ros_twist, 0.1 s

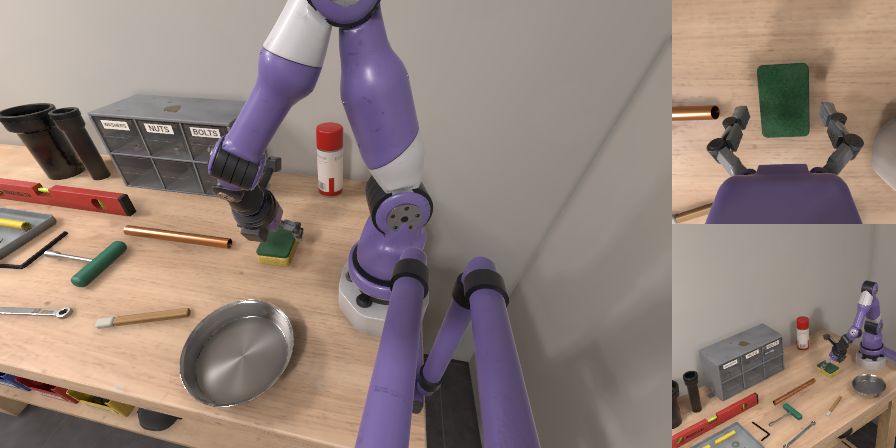R 215 -76 47, 1 -49 -87, -100 -3 0, 82. Camera 17 316 418, 15 -76 -63, -98 -20 0

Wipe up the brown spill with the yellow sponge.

twist: {linear: {x: -0.002, y: -0.017, z: -0.070}, angular: {x: 0.00, y: 0.00, z: 0.00}}
gripper: {position: 0.082}
